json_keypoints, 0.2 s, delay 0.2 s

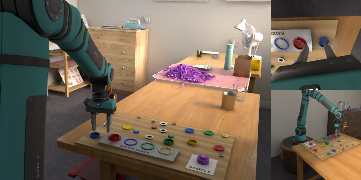R 679 47 54, -1 0 -100, 0 100 0, 49. Camera -244 -292 508, 94 21 -29, 22 -97 3
{"arm": {"points": [680.2, 47.5, 173.8, 679.4, 12.5, 53.9, 679.4, 81.5, 53.6]}}

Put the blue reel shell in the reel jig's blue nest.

{"arm": {"points": [686.0, 77.4, 156.8, 685.3, 42.9, 36.8, 685.3, 111.9, 36.8]}}
